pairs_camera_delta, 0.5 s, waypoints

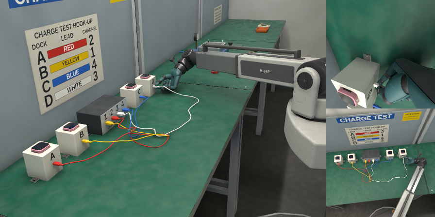R -32 -116 1636, -82 23 -53, 2 93 38, 0, tips 11 45 120, 16 61 122, 7 34 72, -8 29 64, -17 31 57. Base. Camera 590, -3 -92 -40

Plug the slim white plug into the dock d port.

position x=+2 y=+1 z=-1 rotation rx=+0.0 ry=-0.1 rz=+0.3 grip=+1 thumb thumb_x=+6 thumb_y=+24 thumb_z=-13 index index_x=+5 index_y=-26 index_z=-10 middle middle_x=+0 middle_y=-2 middle_z=-1 ring ring_x=+0 ring_y=+0 ring_z=-1 little little_x=+1 little_y=-1 little_z=+2 | base forward=+0 left=+0 turn_left=+0.0
